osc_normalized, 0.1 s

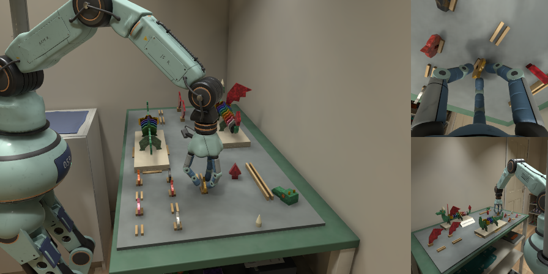R 540 -248 43, -1 0 -100, 100 8 0, 26, tips 0 -21 146, 18 11 147, -18 11 147. Base. Camera 449 -1036 514, 11 91 -39, 99 -11 1

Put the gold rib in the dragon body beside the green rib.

[0.000, 0.000, 0.000, 0.000, 0.000, 0.000, 0.72, 0.000, 0.025, 0.000, -0.025, -0.020, 0.000, 0.034, -0.016, 0.000, 0.000, 0.000, 0.000]
